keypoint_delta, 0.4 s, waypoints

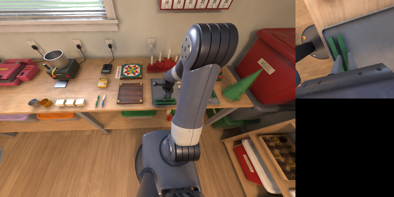R 130 640 416, 0 100 0, -5 0 100, 22. Base. Camera 687, 0 84 54, 100 0 0

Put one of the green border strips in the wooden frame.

R500518502500500499501500499 B500500500
